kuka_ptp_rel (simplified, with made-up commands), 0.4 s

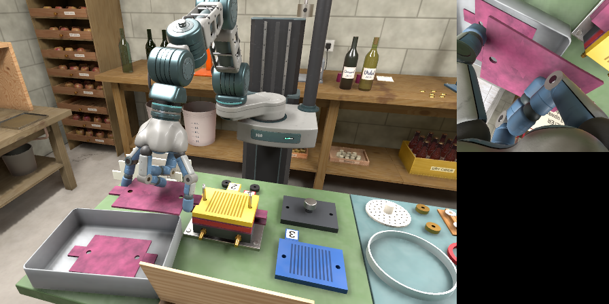R joints 48 -45 28 88 5 44 -82, 682 -175 152, 33 -9 -94, 26 97 0, 146, tips 0 -86 158, -23 0 97, 0 80 158, 14 0 130. Torso joints 545. Base. Camera 1117 76 510, -86 -19 -48, -22 98 1

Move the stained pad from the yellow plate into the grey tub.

PTP_REL {A1 -1.73, A2 11.53, A3 15.03, A4 -18.07, A5 -6.12, A6 2.82, A7 -7.63}
GRIP(131.4)
